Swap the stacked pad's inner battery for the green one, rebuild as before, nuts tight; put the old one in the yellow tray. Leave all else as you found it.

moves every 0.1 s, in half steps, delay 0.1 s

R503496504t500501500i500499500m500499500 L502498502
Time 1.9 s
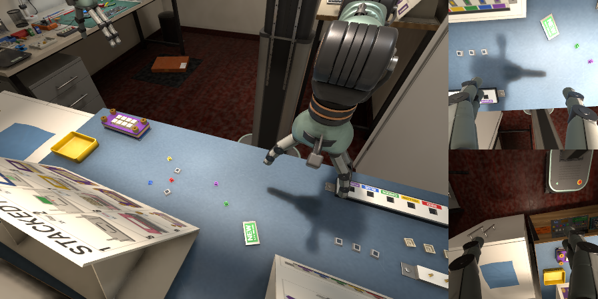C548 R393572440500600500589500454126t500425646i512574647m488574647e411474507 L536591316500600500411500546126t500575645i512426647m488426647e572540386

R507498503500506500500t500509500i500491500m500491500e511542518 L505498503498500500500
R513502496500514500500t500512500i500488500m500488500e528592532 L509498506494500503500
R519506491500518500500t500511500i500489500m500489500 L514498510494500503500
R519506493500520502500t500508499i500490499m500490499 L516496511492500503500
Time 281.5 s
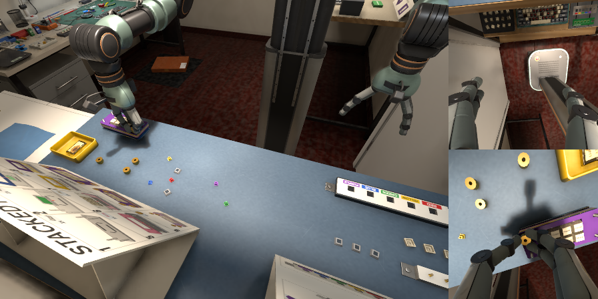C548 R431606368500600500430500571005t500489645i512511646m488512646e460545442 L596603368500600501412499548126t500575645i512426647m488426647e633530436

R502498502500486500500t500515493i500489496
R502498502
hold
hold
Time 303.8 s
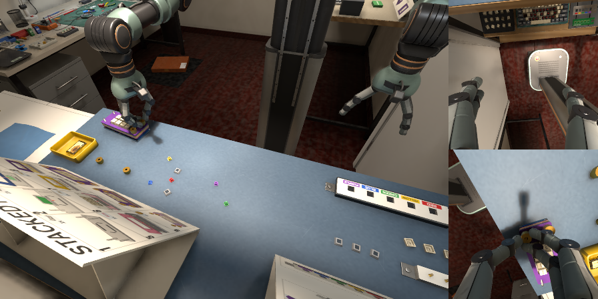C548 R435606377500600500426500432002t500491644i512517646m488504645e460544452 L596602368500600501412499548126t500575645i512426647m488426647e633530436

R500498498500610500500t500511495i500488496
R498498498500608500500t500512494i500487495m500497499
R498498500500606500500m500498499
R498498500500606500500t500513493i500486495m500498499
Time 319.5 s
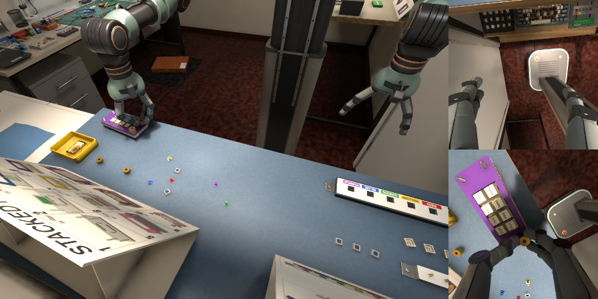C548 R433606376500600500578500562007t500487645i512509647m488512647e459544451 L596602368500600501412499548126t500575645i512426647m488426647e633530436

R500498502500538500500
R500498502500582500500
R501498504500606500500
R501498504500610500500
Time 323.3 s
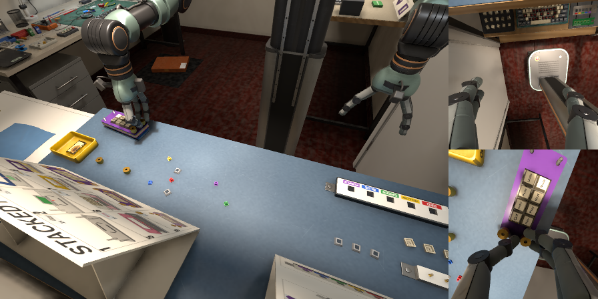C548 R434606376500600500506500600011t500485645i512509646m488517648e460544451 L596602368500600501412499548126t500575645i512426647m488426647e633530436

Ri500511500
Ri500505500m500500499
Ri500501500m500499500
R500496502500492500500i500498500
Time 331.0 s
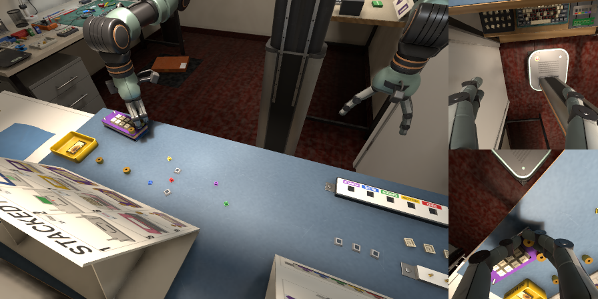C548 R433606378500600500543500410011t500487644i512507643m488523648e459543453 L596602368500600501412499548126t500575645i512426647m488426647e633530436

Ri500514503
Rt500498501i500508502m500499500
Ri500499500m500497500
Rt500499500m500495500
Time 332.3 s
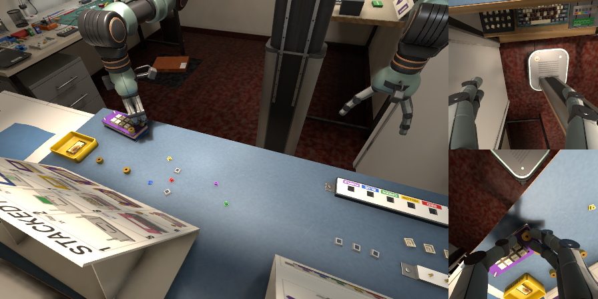C548 R433602377500600500541500409019t500481645i512518647m488517646e458543452 L596602368500600501412499548126t500575645i512426647m488426647e633530436

R481500463500510500500
R483504471500510500500
R489502484
R497500494
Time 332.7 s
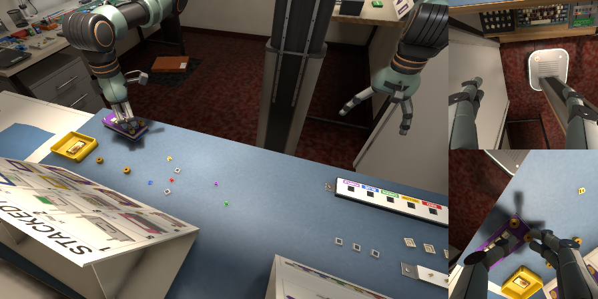C548 R429602369500600500534500406019t500481645i512518647m488517646e457544444 L596603368500600501412499548126t500575645i512426647m488426647e633530436

hold
hold
hold
hold
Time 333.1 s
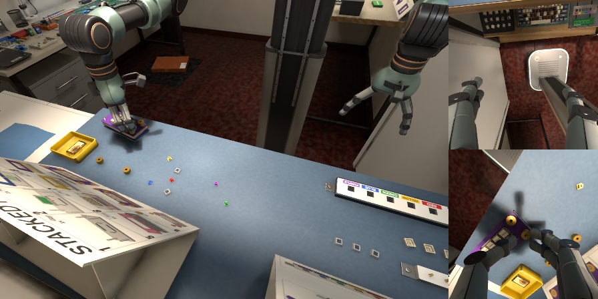C548 R428602369500600500533500406020t500481645i512518647m488517646e457544442 L596602368500600501412499548126t500575645i512426647m488426647e633530436

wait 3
R500500502
R500510500
R502518500
R502518500
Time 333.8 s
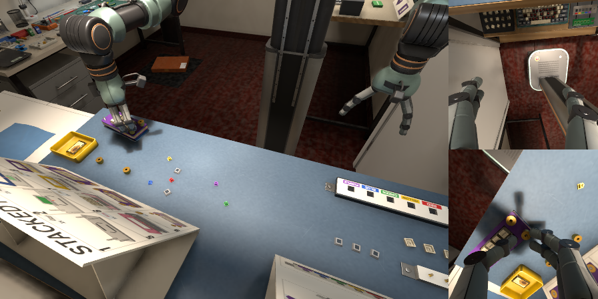C548 R428603368500600500533500406020t500481645i512518647m488517646e457544442 L596602368500600501412499548126t500575645i512426647m488426647e633530436

R500514502
hold
R500502502
hold
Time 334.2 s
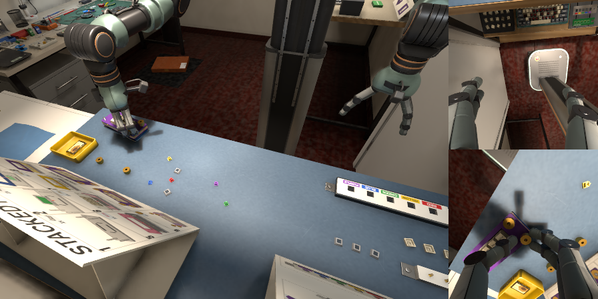C548 R428606368500600500533500406019t500482645i512518647m488517646e458544442 L596603368500600501412499548126t500575645i512426647m488426647e633530436

Rt500498501
Rt500502501i500495500m500496500
Rt500503501i500494500
Rt500504500m500496500
Rt500505500i500499499m500495500
R500498502t500505500m500498500
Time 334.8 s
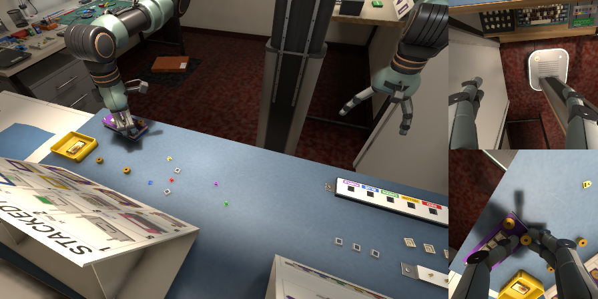C548 R428606368500600500533500406013t500485646i512515647m488515646e458544442 L596603368500600501412499548126t500575645i512426647m488426647e633530436

Rt500505500m500501500
Rt500501499i500498499m500498499
Rt500505497i500493498m500493498
Rt500510495i500488496m500488496
Rt500509496i500490497m500490497
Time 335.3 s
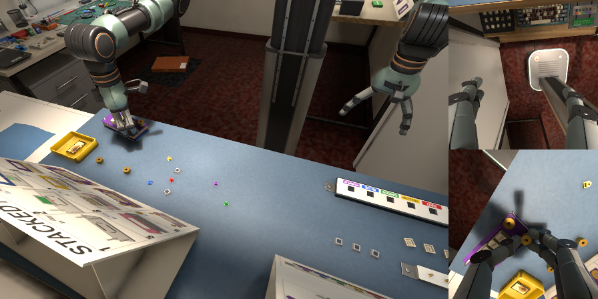C548 R428606368500600500533500406008t500489645i512514647m488513647e458544442 L596603368500600501412499548126t500575645i512426647m488426647e633530436

Rt500509496i500491497
Rt500510495m500491496
Rt500511495i500491496
Ri500490496m500490496
R500498502500502500500
R500498502500510500500t500512495i500489496m500489496
R500498502500520500500
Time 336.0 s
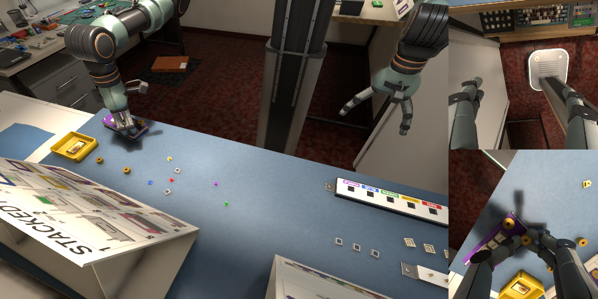C548 R428607368500600500532500405006t500489645i512513646m488512646e458544442 L596603368500600501412499548126t500575645i512426647m488426647e633530436

R500498502500524500500t500513494
R502498502500524500500
R502498502500524500500
R502498502500522500500
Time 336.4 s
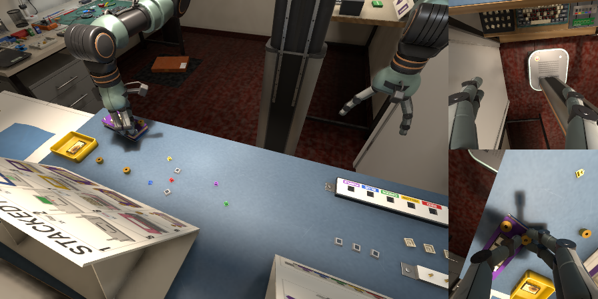C548 R428607368500600500515500401005t500490645i512513646m488511646e458544442 L596603368500600501412499548126t500575645i512426647m488426647e633530436

R500498502500518500500
R500498502500494500500
hold
hold
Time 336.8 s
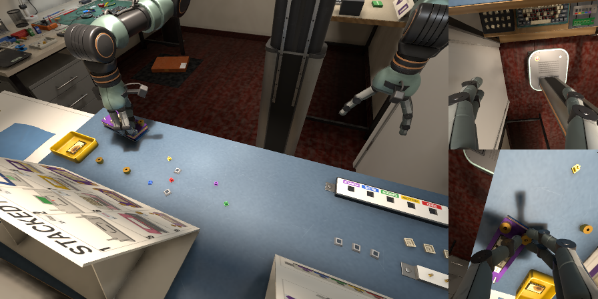C548 R428607368500600500511500401005t500490645i512513646m488511646e458544442 L596603368500600501412499548126t500575645i512426647m488426647e633530436

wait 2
Rt500512494m500491496
Rt500505497i500495498m500496498
Rt500496500i500501500m500504500
Rt500491501i500505500m500507501
Rt500491501i500505500m500507500
Ri500505500m500506500
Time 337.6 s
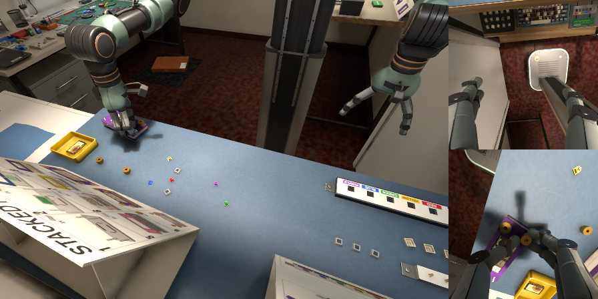C548 R429607368500600500511500401014t500484645i512516646m488515647e458544442 L596603368500600501412499548126t500575645i512426647m488426647e633530436

Rt500498500m500503500
Ri500501500m500501500
Ri500499500m500499500
R502498500
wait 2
R500486502
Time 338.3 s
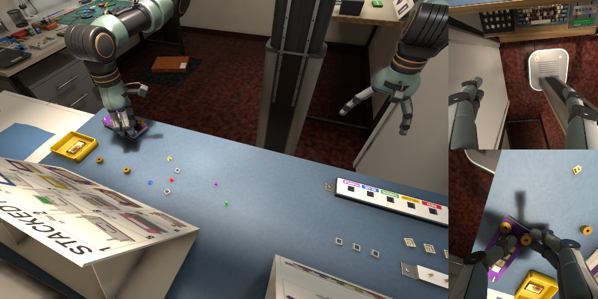C548 R429606368500600500511500401021t500480645i512518646m488518646e458544442 L596603368500600501412499548126t500575645i512426647m488426647e633530436

R500472500500498500500
R495466493500490500500
R485468482500476500500
R472480466500456500500
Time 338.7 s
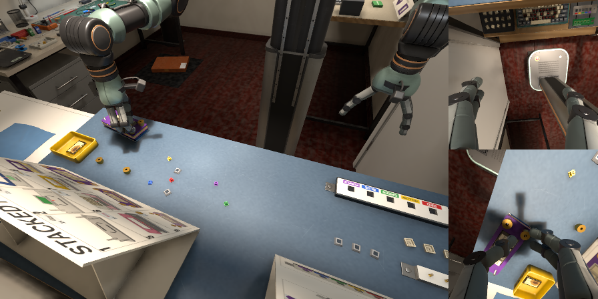C548 R428602368500600500515500401021t500480645i512518646m488518646e457544441 L596602368500600501412499548126t500575645i512426647m488426647e633530436

R461494452500438500500
R451498440500420500500
R446498436500414500500
R449498442498420502500
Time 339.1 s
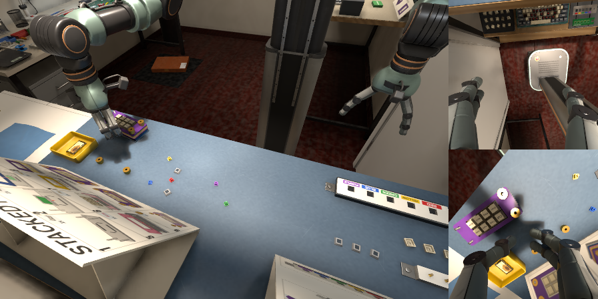C548 R420600358500600500556500417021t500480645i512518646m488518646e453542429 L596602368500600501412499548126t500575645i512426647m488426647e633530436

R459502452498432502500
R474510470500454500500
R487520484500474500500
R495528495
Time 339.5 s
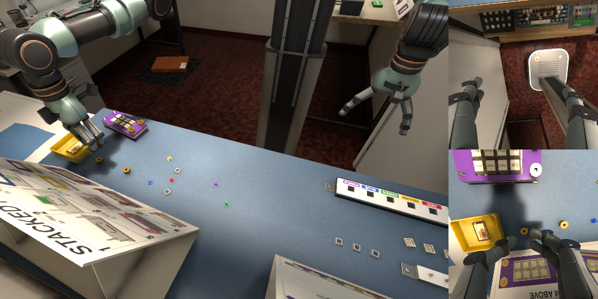C548 R410601347501600501589500454021t500480645i512518646m488518646e450537415 L596603368500600501412499548126t500575645i512426647m488426647e633530436

R500530500498498502500
R500520502
hold
hold
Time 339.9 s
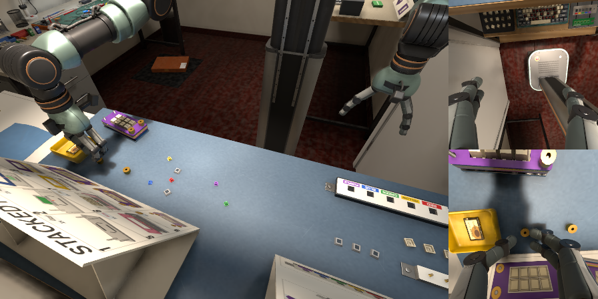C548 R410607346500600500591500459021t500480645i512518646m488518646e451537413 L596603368500600501412499548126t500575645i512426647m488426647e633530436

hold
hold
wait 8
R502514502
R503528504
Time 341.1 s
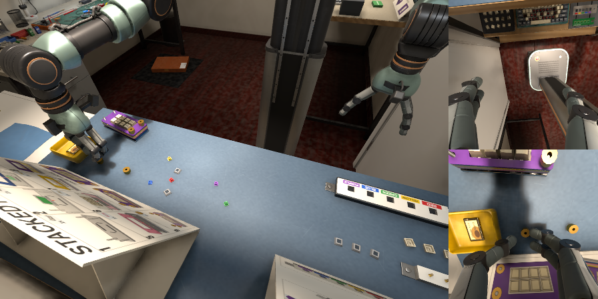C548 R409607346500600500591500459021t500480645i512518646m488518646e451537413 L596603368500600501412499548126t500575645i512426647m488426647e633530436

R503528504
R500520502
R500510502
hold
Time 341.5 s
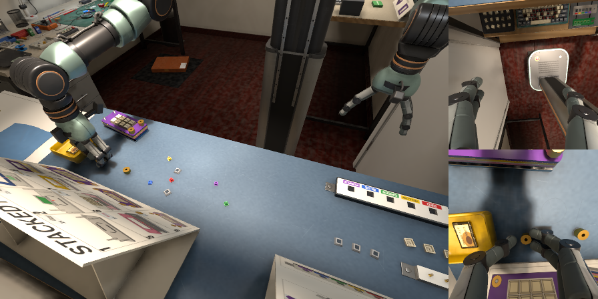C548 R409613346500600500591500459021t500480645i512518646m488518646e452537411 L596603368500600501412499548126t500575645i512426647m488426647e633530436

hold
Rt500504500i500496500m500497500
Ri500495500m500496500
Rt500505500m500496500
Rt500505500i500495500m500496500
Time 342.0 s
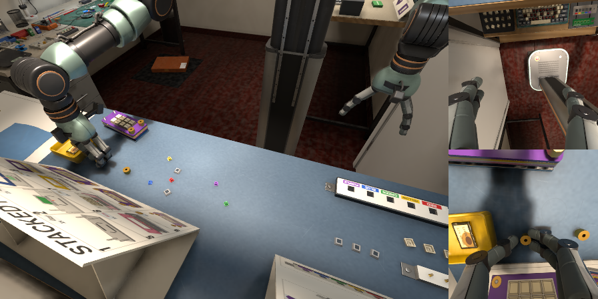C548 R410613346500600500591500459015t500484645i512515647m488516646e452537411 L596603368500600501412499548126t500575645i512426647m488426647e633530436

R502498502t500504500i500495500m500496500
Rt500502500i500495500m500496500
Rt500502499i500498499m500499499
Rt500508496i500495497m500495497
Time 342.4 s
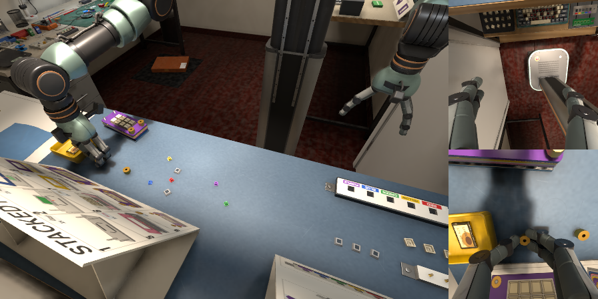C548 R410613346500600500591500459009t500486646i512511647m488513647e452537412 L596603368500600501412499548126t500575645i512426647m488426647e633530436

Rt500514494i500491496m500491496
Rt500515493i500490495m500490496
Ri500490496
Rm500490496
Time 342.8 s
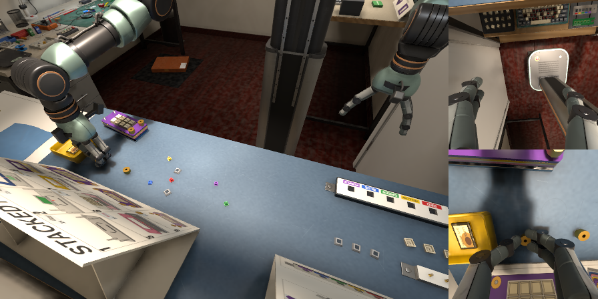C548 R410613346500600500591500459006t500489644i512511646m488513646e452537411 L596603368500600501412499548126t500575645i512426647m488426647e633530436

Rt500512495
Rm500489496
hold
R500496502
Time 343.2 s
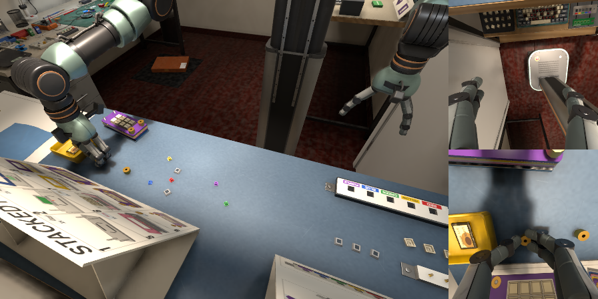C548 R410613346500600500591500459006t500489645i512511646m488512646e452537412 L596603368500600501412499548126t500575645i512426647m488426647e633530436

R500478502
R500460502
R500448500
R501446504500498500500
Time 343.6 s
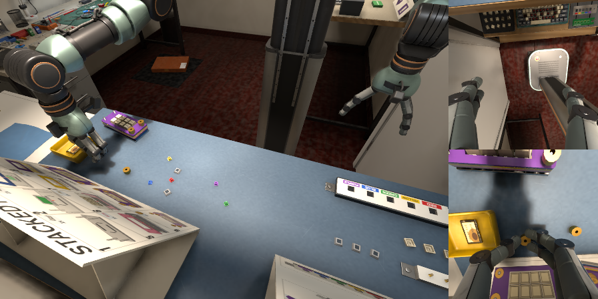C548 R410608346500600500591500459006t500488645i512511646m488512646e451537413 L596603368500600501412499548126t500575645i512426647m488426647e633530436

R498452514500486498500
R497464529500472498500
R491478552500448500500
R487492575500426500500
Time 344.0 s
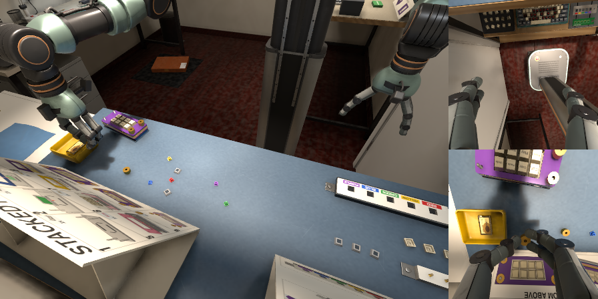C548 R409599351500600500596500474006t500489645i512511646m488512646e449537418 L596603368500600501412499548126t500575645i512426647m488426647e633530436

R482498595500410500500
R480500603500400500500
R481500601500400500500
R486498584500416500500
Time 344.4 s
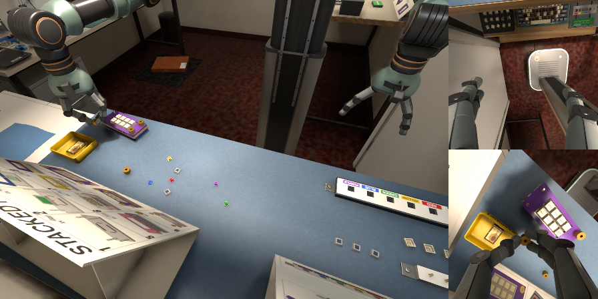C548 R404599371500600500591500542006t500489645i512511646m488512646e442536439 L596602368500600501412499548126t500575645i512426647m488426647e634530436

R490504559500440500500
R495512531500466500500
R498516513502484500500
R500514502
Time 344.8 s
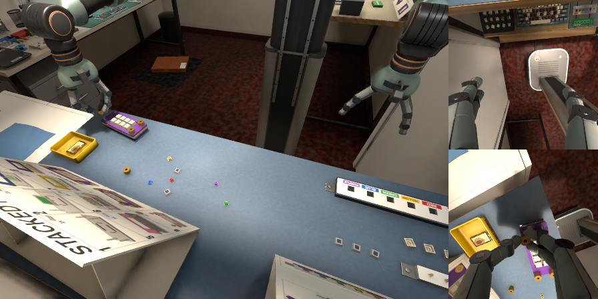C548 R402601383500600500568500574006t500489645i512511646m488512646e437530453 L596602368500600501412499548126t500575645i512426647m488426647e633530436

R502508500
hold
hold
hold
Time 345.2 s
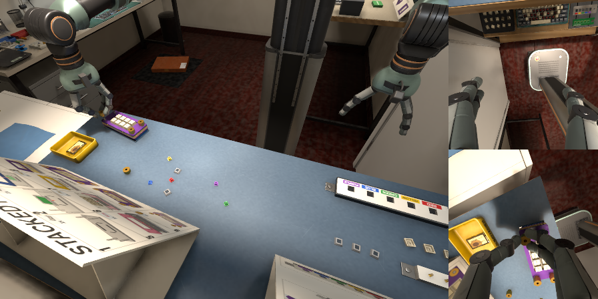C548 R402603382500600501567499574006t500489645i512511646m488512646e438531452 L596602368500600501412499548126t500575645i512426647m488426647e633530436

hold
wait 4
R504498499498500500500
R504500499
R504502499
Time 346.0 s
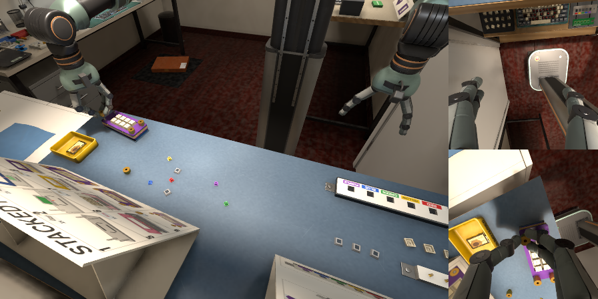C548 R402603382500600500567500574006t500489645i512511646m488512646e438531452 L596602368500600501412499548126t500575645i512426647m488426647e633530436

R502502500
R502502500
R502504502
R500504502
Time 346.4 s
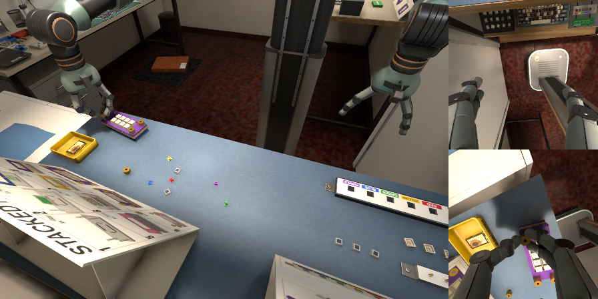C548 R403603382500600500567500574006t500489645i512511646m488512646e439531452 L596602368500600501412499548126t500575645i512426647m488426647e633530436

R500506502
R502506500
R502504500
R502502500
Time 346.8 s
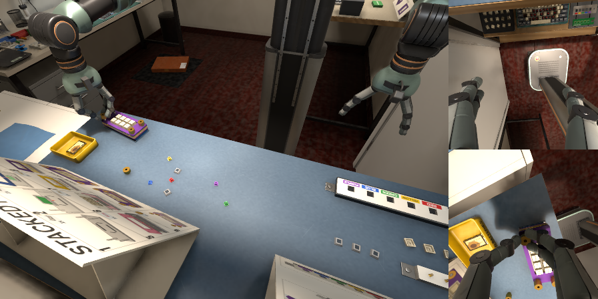C548 R403605382500600500567500574006t500488645i512511646m488512646e439532451 L596602368500600501412499548126t500575645i512426647m488426647e633530436

R502502502
hold
hold
hold
hold
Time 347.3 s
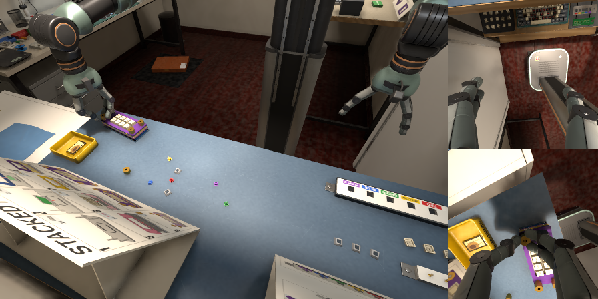C548 R403606382500600500567500574006t500488645i512510646m488512646e440532451 L596602368500600501412499548126t500575645i512426647m488426647e633530436

hold
R504500501
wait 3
R504500501500508500500t500513494m500491497
R504500501500544500500
R504500501500584500500
R504500499500606498500
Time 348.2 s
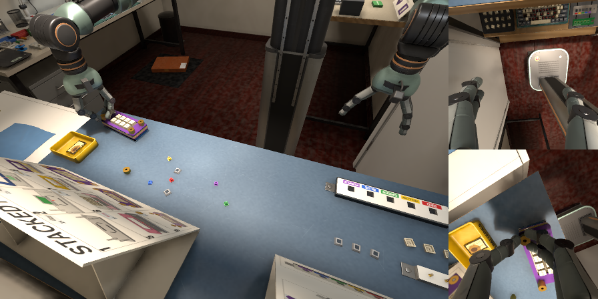C548 R402606382500600500577500564006t500488645i512510646m488512646e440532451 L596602368500600501412499548126t500575645i512426647m488426647e633530436

R504500499500608498500
R504500499500608500500
R504500499500610500500
R504500497500610500500
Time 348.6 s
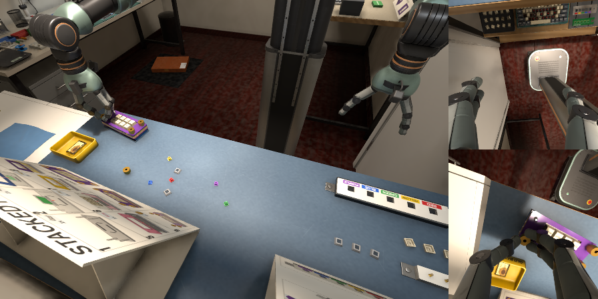C548 R402606383500600500600500491006t500488645i512510646m488511646e440532451 L596602368500600501412499548126t500575645i512426647m488426647e633530436

R504500497500606500500
R502500498498606500500
R502500498498610500500
R501500496500606500500
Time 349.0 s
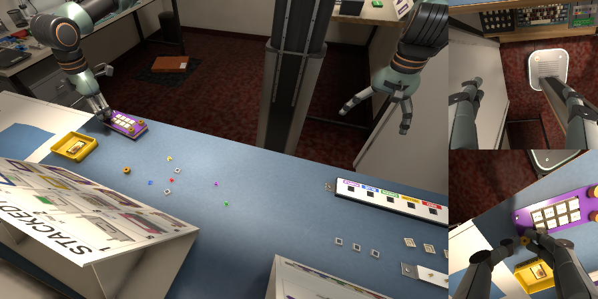C548 R403606383500600500561500421006t500488645i512510646m488511646e440532451 L596602368500600501412499548126t500575645i512426647m488426647e633530436

R501500496500608500500
R501500496500608500500
R500500498498608500500
R499500496498606500500
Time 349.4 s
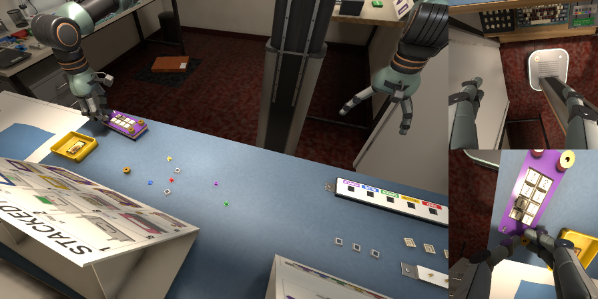C548 R403606383500600500485500401006t500488645i512510646m488511646e440532451 L596602368500600501412499548126t500575645i512426647m488426647e633530436

R499500496500606500500
R498500498500608500500
R498500498500608500500
R498500498500608500500
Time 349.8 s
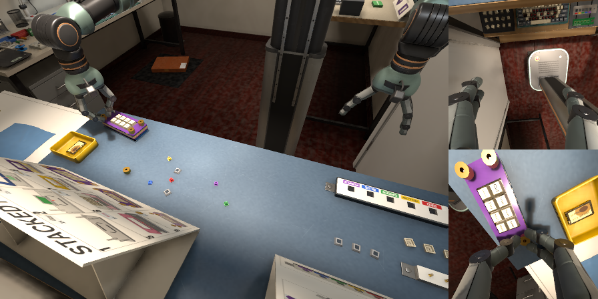C548 R404606383500600500419500442006t500488645i512510646m488511646e440532451 L596602368500600501412499548126t500575645i512426647m488426647e633530436

R498500498500610500500
R498500498500608500500
R498500500500608500500
R498500500500606502500
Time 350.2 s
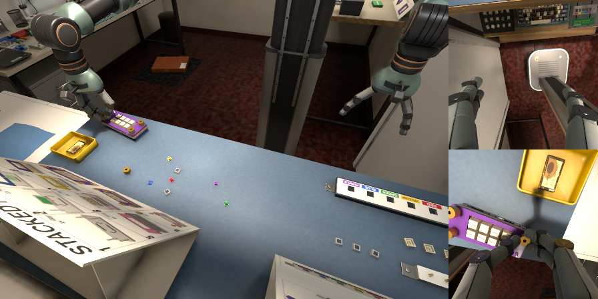C548 R404606382501600500402501519006t500488645i512510646m488511646e440533451 L596603368500600501412499548126t500575645i512426647m488426647e633530436

R498500500500608502500
R498500502500608500500
R500500502500600500500
R500500502500562500500
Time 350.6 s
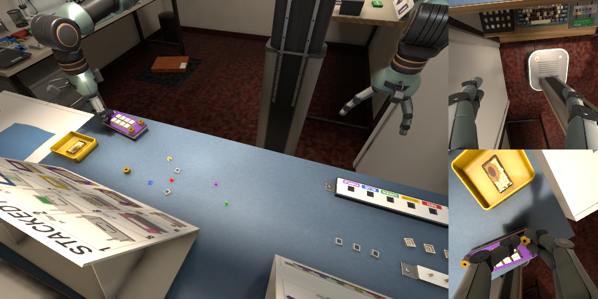C548 R403606382500600500447500584006t500488645i512510646m488511646e440533451 L596603368500600501412499548126t500575645i512426647m488426647e633530436

hold
hold
hold
Rt500507497i500496498m500496498
Rt500499500i500499500m500499500
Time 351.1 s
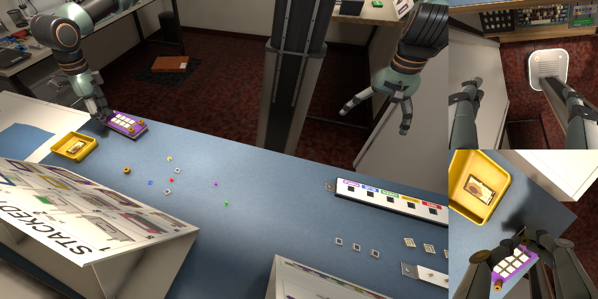C548 R403606382500600500471500596007t500487645i512510646m488512646e440533451 L596603368500600501412499548126t500575645i512426647m488426647e633530436

Rt500498500i500501500m500502500
Rt500498500i500503500m500503500
R502498502t500497500i500504500m500504500
Rt500497500i500505500m500504500
hold
Ri500503500
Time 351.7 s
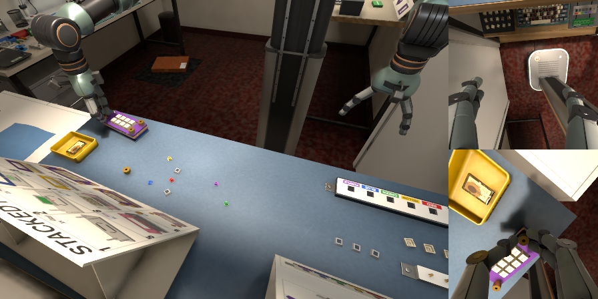C548 R403606382500600500471500596014t500483645i512514646m488515646e440533451 L596602368500600501412499548126t500575645i512426647m488426647e633530436

R500496500500494500500t500499500i500502500
R500492500500484500500i500502501m500501501
R502488498500458500500
R506490497500420500500
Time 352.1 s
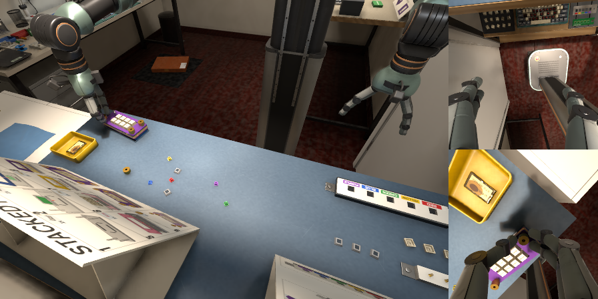C548 R403605382500600500466500594018t500482645i512517646m488517646e440532451 L596602368500600501412499548126t500575645i512426647m488426647e633530436

R506494499500394500500
R504496501500384500500
R503498504500386500500
R503498504500388500500
